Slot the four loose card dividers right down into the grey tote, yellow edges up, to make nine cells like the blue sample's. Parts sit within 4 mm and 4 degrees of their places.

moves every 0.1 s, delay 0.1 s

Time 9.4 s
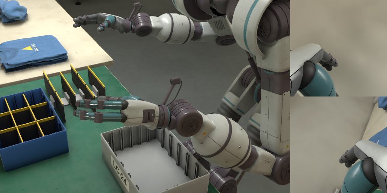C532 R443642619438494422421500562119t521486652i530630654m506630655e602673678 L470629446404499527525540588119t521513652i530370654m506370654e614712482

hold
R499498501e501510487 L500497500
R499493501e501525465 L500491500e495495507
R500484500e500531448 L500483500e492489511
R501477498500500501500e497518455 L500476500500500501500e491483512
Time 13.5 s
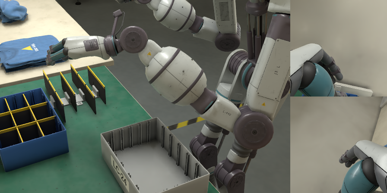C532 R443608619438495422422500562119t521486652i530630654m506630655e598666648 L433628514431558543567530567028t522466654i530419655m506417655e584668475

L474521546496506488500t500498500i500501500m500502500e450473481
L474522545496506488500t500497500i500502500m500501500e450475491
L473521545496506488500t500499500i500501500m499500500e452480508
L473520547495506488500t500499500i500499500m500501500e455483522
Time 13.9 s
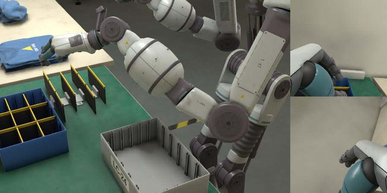C532 R442608619438495422422500562119t521486652i530630654m506630655e598666648 L423638532445571544577522560025t522465653i530421655m506419654e564659469

L474521548495505488500t500499500i500499500e456484528
L474521547495505488500
L473522546496505488500
L473521547496506488500e455472524
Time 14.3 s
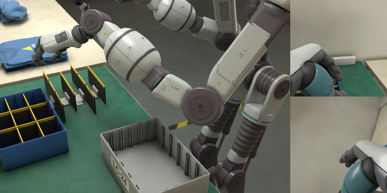C532 R442608619438495422422500562119t521486652i530630654m506630655e598666648 L412648551461582543584512553024t522465653i530420655m506420654e547652479

L475524545496505489500e451459508
L479531535496504491500e456456496
L484536525498503493500e467463494
L492534512499502496500e480475492
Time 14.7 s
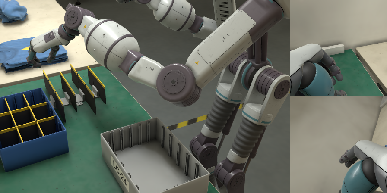C532 R442608619438495422422500562119t521486652i530630654m506630655e598666648 L404660568477589540588502547024t522465653i530420655m506420654e528638485

L497524505e490484492
L500512501e496493494
hold
L500500499
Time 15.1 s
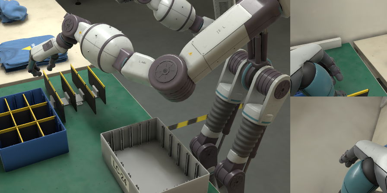C532 R443608619438495422422500562119t521486652i530630654m506630655e598665649 L402668571479589540589500546024t522465653i530420655m506420654e523631482

hold
hold
L503508505500500499500e497496499
L505517509500500498500e494492498
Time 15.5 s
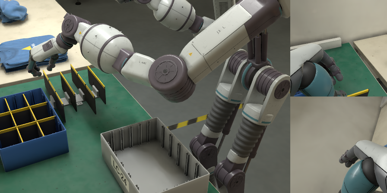C532 R442608619438495422422500562119t521486652i530630654m506630655e598666649 L402668571479589540589500546024t522465653i530420655m506420654e523631482

L505524508e493490497
L502526504e494490496
L501524500e494489495
L501520500501500500500e494489495
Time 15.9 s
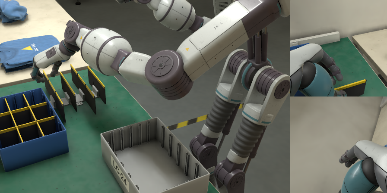C532 R442608619438495422422500562119t521486652i530630654m506630655e598666649 L404678574480590540589499546024t522465653i530420655m506420654e520627481

L500512499e496492497
L500504500
hold
hold
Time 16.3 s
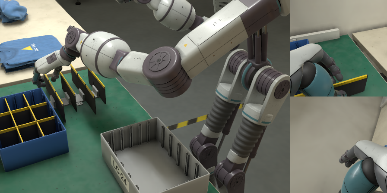C532 R442608619438495422422500562119t521486652i530630654m506630655e598665649 L404682573480589540589499546024t522465653i530420655m506420654e519624480

Lt500495500i501503500m500503500
Lt500490498i501507498m500507497
Lt501490498i501507498
Lt501490498i500507498m500506497
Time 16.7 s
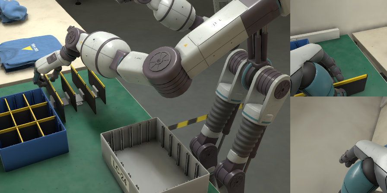C532 R443608619438495422422500562119t521486652i530630654m506630655e598665649 L404682573480589540589499546013t522458652i531425653m506425653e519624480

Lt501492498i500507498m500506497
Lt501492499i500507498m500506497
Lt501492498i500506498m500506497
Lt501492498i499506498m501506497
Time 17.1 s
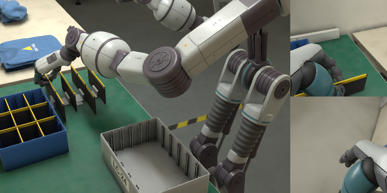C532 R443608619438495422422500562119t521486652i530630654m506630655e598665649 L404682573480589540589499546000t523451651i531431652m506431650e519624480

Lt501492497
hold
hold
L500488500e493488495
L500474500e490482491
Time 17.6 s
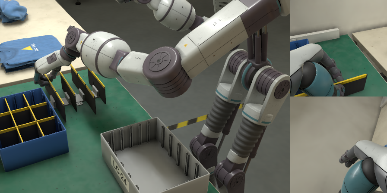C532 R442608619438495422422500562119t521486652i530630654m506630655e598665649 L404682573480589541589499546000t523451651i530432652m507431649e519624480

L499457500e489477490
L501452499e490479490
L502444497e491476487
L507448491e494478482
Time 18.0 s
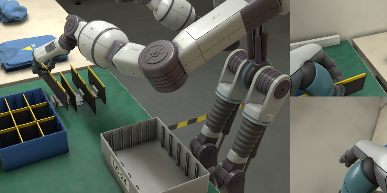C532 R442608619438494422422500562119t521486652i530630654m506630655e598665649 L404667573480589541589499546000t523451651i530432652m507432649e515616476

L518463478500501499500e505486469
L529481464e517495457
L537494456500501498500e526501450
L538497455500502499500e530501450
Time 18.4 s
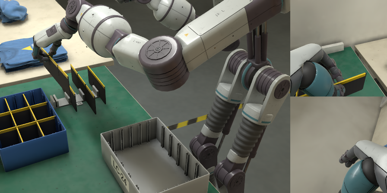C532 R442608619438495422422500562119t521486652i530630654m506630655e599665649 L411652566480589540589499546000t523451651i530432652m507433649e517611464

L538500455e533501451
L538501456500502498500e535500453
L539501456e537498454
L538501455500502498500e539497456
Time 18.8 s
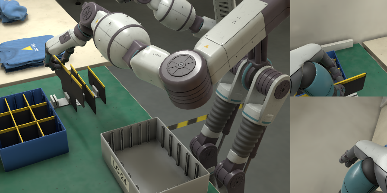C532 R443608619438495422422500562119t521486652i530630654m506630655e598665649 L426651548482589541590498544000t523451651i530432652m507433649e530611444

L538501455e542495457
L538500455500502498500e543493458
L539500455e545491460
L538501455500502498500e548490461
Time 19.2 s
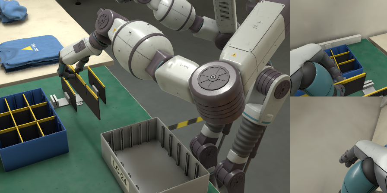C532 R443608619438494422422500562119t521486652i530630654m506630655e598665649 L442651530483590541591498542000t523451651i530432652m507433649e547610427

L538500456e550488464
L538501455e552486466
L539501455500502499500e554484468
L538500455e555482470
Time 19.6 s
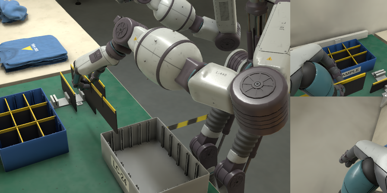C532 R443608619438495422422500562119t521486652i530630654m506630655e598665649 L457651512485590541591497541000t523451651i530432652m507433649e567605412

L538500456501502498500e556480474
L538500456e557478477
L538500456500502499500e559476480
L538501456500502499500e559475483
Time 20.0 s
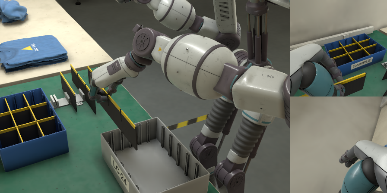C532 R443608619438494422422500562119t521486652i530630654m506630655e598665649 L473651494487590542592496539000t523451651i530432652m507433649e590598402

L537501457e557474487
L534503460500501499500
L526507470500501499500
L516510480
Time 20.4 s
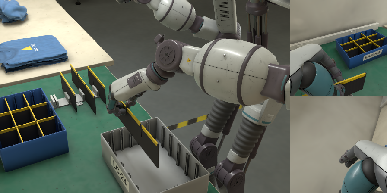C532 R443608619438495422422500562119t521486652i530630654m506630655e598665649 L488652477488590542593495537000t523451651i530432652m507433649e613588396

L507509491
hold
L500500500500500499500
hold
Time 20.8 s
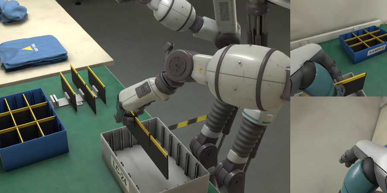C532 R442608619438495422422500562119t521486652i530630654m506630655e598666649 L492655471488590542593495537000t523451651i530432652m507433649e620586396

hold
L499503499499500501500
L498506499498499502500
L498508499498498502500
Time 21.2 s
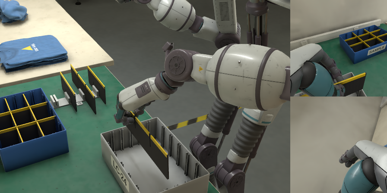C532 R443608619438495422422500562119t521486652i530630654m506630655e598666649 L492655471489590541593495537000t523451651i530432652m507433649e620586396

L498508499498498502500
L498511499
L499514500
L500512502
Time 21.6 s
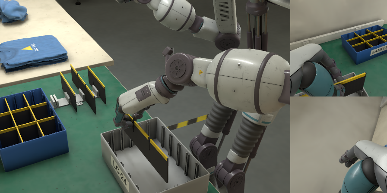C532 R443608619438495422422500562119t521486652i530630654m506630655e598666649 L491659471486591539592498539000t523451651i530432652m507433649e620588397

L499506502501500501500
L500503500502500502500
L501506497503499502500
L502512497503500502500
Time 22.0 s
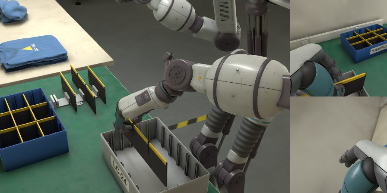C532 R442608619438495422422500562119t521486652i530630654m506630655e598666649 L491662471485590540592499539000t523451651i530432652m507433649e620590397

L501519498502500501500
L501527499e498509503
L501532500e496511503
L501532500
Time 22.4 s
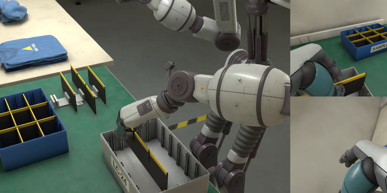C532 R443608619438495422422500562119t521486652i530630654m506630655e598666649 L492669470483589543592499539000t523451651i530432652m507433649e621593398

L501530500
L500522500
L500515500
L500507500
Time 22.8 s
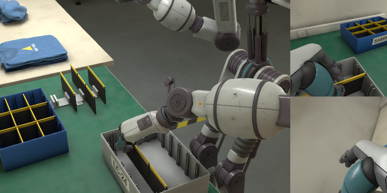C532 R442608619438495422422500562119t521486652i530630654m506630655e598666649 L492681470483589543592499539000t523451651i530431652m507433649e620598399

L501503500
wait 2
Lt501494498i500504499m500503499
L500500500t500498499i500501499m500501499
Lt500501500i500499500m500499500
hold
Lt500501500i500499500m500499500
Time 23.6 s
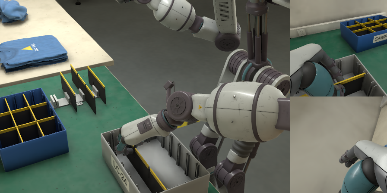C532 R443608619438495422422500562119t521486652i530630654m506630655e598666649 L492683470483589543592499539001t523452651i530430652m507431649e620599400

L500497500t500501500i500499500m500499500
L500488500t500503500i500497500m500497500
L500476500t500503500i500496500m500497500
L500462500t500505500m500496501
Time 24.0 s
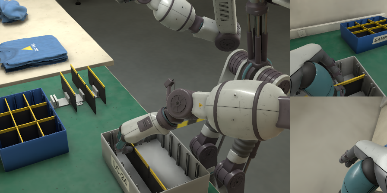C532 R442608619438495422422500562119t521486652i530630654m506630655e598666649 L492680470483589543592499539005t523454651i530428652m507429649e620598400

L498453503t499507501i500496501m500495503e501478493
L492453514t499507501i500496502m499494504e489485495
L485462527t499505501i500496502e476498499
L479479541500500499500t499503501m499497502e461515504
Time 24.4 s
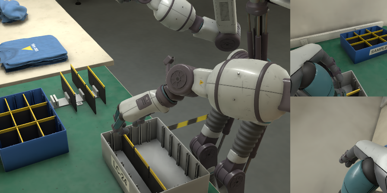C532 R443608619438494422422500562119t521486652i530630654m506630655e598666649 L490662474483589543592499539018t522461652i530423654m506423653e620591397

L475491547499499500500i500498501e452525509
L474500551m500498501e447531514
L473500550499499500500e447530518
L474500550e446528521
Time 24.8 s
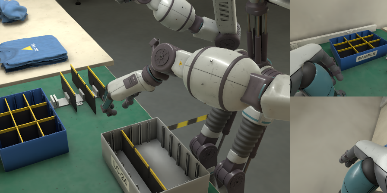C532 R442608619438495422422500562119t521486652i530630654m506630655e598666648 L480658492483589542592499540023t521464653i530420655m506420654e602600400

L474500550499498500500e446527524
L475502550e447526527
L474500551e448524530
L474501551499499501500e449522533
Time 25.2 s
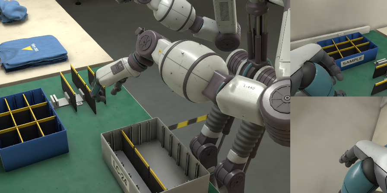C532 R442608619438495422422500562119t521486652i530630654m506630655e598666648 L470659513483590541591499542023t521464653i530420655m506420654e580611410

L474500550e450520536
L474499550499498501500e452517538
L474500550e454515540
L474500550e455513542
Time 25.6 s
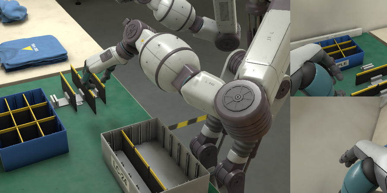C532 R442608619438495422422500562119t521486652i530630654m506630655e598666648 L459659533481590540590499543023t521464653i530420655m506420654e559619424

L474501550499499500500e458511543
L474500550e460509545
L474500550499498501500e462507547
L476505549e466507547
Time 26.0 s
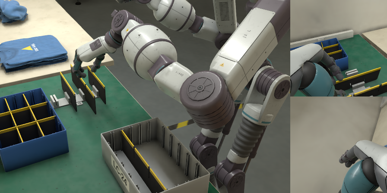C532 R442608619438495422422500562119t521486652i530630654m506630655e598666648 L448659554481590539590499544023t521464653i530420655m506420654e542623442

L477510546e472508545
L482522534500499500500e485511535
L490536521e497515524
L496542508e507517512
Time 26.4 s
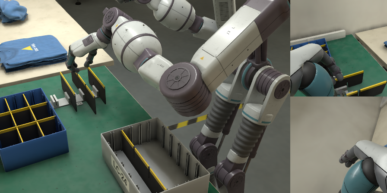C532 R442608619438495422422500562119t521486652i530630654m506630655e598666648 L439665570481591538589499546023t521464653i530420655m506420654e530626459

L500539501e511516506
L501532498500500501500e510513502
L501525498e508509501
L500515499
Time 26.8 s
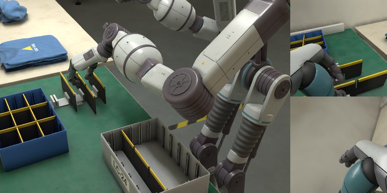C532 R443608619438495422422500562119t521486652i530630654m506630655e598666649 L439680571481591538589500546023t521464653i530420655m506420654e533632463

hold
hold
L501500500
Lt500497501i500503500m500503501
Lt501490498i500507498m500507497
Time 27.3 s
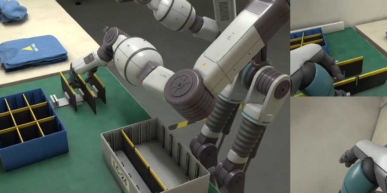C532 R443608619438495422422500562119t521486652i530630654m506630655e598665649 L439682571480590538589500546023t521464653i530420655m506420654e534633464

Lt501489497m500507497
Lt502488497i500507498m500506497
Lt502491498i500507498m500506497
Lt501493499i500507498m500506497
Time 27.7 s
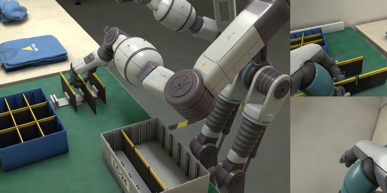C532 R442608619438495422422500562119t521486652i530630654m506630655e598665649 L439682571480590538589500546005t522452651i530427653m506427652e534634464

Lt501493499i500507498m501506497
Lt501492498m501506497
Li500506497
hold
hold
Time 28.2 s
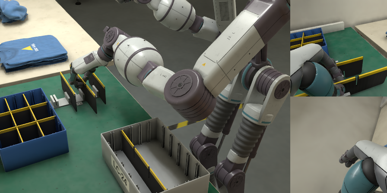C532 R443608619438495422422500562119t521486652i530630654m506630655e598665649 L439682571480590538589500546000t523450651i531431652m506431650e534633463

L500489500t500492497
L500475500
L499459500e489484495
L500451499e486479494
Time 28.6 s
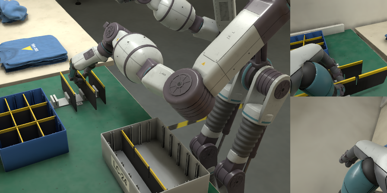C532 R442608619438495422422500562119t521486652i530630654m506630655e598666649 L439673571480590538589500546000t523450651i531431652m506431650e532631462

L501445497e486477492
L505448492e490480489
L515463478e503485476
L525480464500501499500e518491463
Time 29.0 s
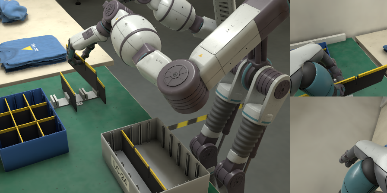C532 R442608619438495422422500562119t521486652i530630654m506630655e598665649 L440655569480590538589501546000t523450651i531431652m506432650e528624460

L531493454e529495455
L532497452500502499500e535495454
L532500452e538494454
L532500453500502498500e541492455
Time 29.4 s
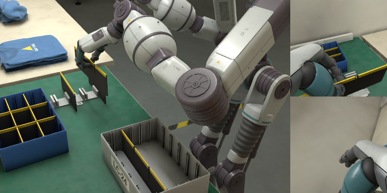C532 R443608619438495422422500562119t521486652i530630654m506630655e598665649 L453651551481590538589500545000t523450651i531431652m506432650e538622443

L533501453e543491457
L532500452e546488458
L533501452500501499500e548486460
L533501452500502499500e551484462
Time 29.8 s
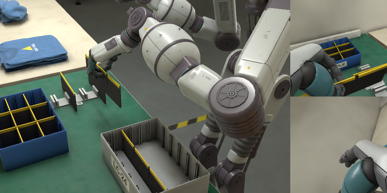C532 R442608619438495422422500562119t521486652i530630654m506630655e598665649 L466651532482591538590499544000t523450651i531431652m506432650e556618425

L533501453500502498500e553482464
L532500453e555478466
L532499453500501499500e556476469
L532500452499501499500e559474472
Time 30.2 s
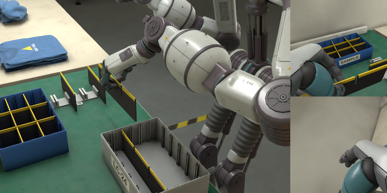C532 R443608619438494422422500562119t521486652i530630654m506630655e598665649 L479651513484591538591498542000t523450651i531431652m506432650e578611411

L532500453e560472475
L532499453500502499500
L532501453
L532500453500501498500
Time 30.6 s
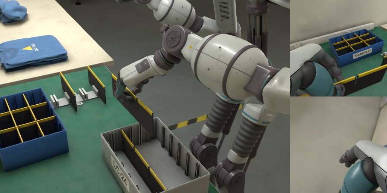C532 R443608619438495422422500562119t521486652i530630654m506630655e598665649 L493651494486591538592498540000t523450651i531431652m506432650e602600400

L532500453500501498500
L532500453e559461494
L531501454500501499500e556461498
L529502458500501499500e549466502
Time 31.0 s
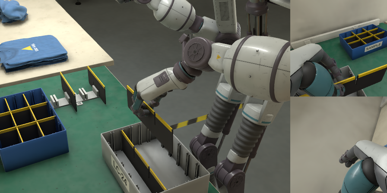C532 R443608619438495422422500562119t521486652i530630654m506630655e598665649 L506651475487592538592497539000t523450651i531431652m506432650e627585397

L522506468e536476503
L514510479
L506507489
hold
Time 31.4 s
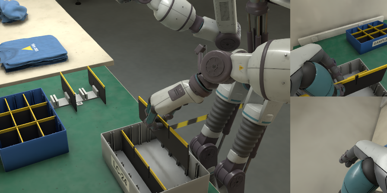C532 R443608619438495422422500562119t521486652i530630654m506630655e599665649 L514654463488592538592496538000t523450651i531431652m506432650e643575397

hold
hold
L501505500500500501500
L502511500500499502500
